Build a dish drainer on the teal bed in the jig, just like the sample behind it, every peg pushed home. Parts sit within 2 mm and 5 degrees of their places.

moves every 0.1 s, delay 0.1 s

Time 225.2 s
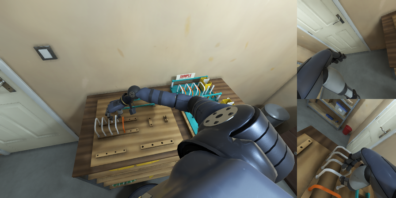C548 R451654352483598497403483482018t515530624i523563625m506564625r491540566l479539560e556605335 L385581245500600500566500425096t515512623i521394624m504394625r487393622l472396602e388585167 E459549

R500500500
hold
hold
R501506500500499500500
R501512500
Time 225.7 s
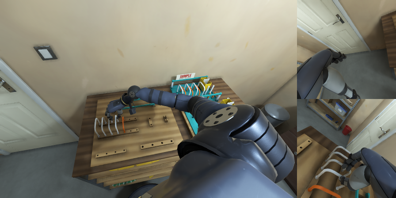C548 R451654352483598497403482482018t515530624i523563625m506564625r491540566l479539560e557605335 L385581245500600500566500425096t515512623i521394624m504394625r487393622l472396602e388585167 E459549

R500515499
R499514499
R500509500
hold
hold
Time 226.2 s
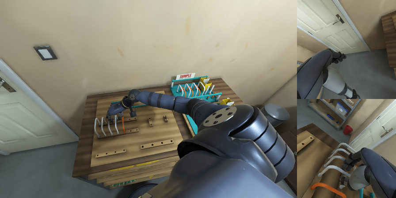C548 R451660352483598497403483481018t515530624i523563625m506564625r491540566l479539560e555607333 L385581245500600500566500425096t515512623i521394624m504394625r487393622l472396602e388585167 E459549

Rt500503500i500496500m500496500
Rt500504500i500495500m500495500
Ri500495500m500495500
Rt500503500i500495500m500495500
Rt500503500i500495500m500495500
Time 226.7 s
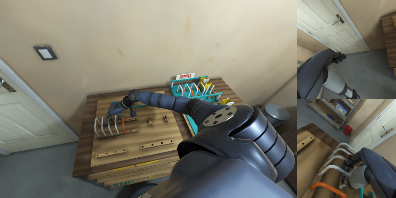C548 R451660352483598497403482481010t515534624i524558626m506559625r491540566l479539560e555607333 L385581245500600500566500425096t515512623i521394624m504394625r487393622l472396602e388585167 E459549

Ri500495500m500495500
Ri500494500m500495500
Ri500498499m500499499
Rt500503499r499500498l500500498
hold
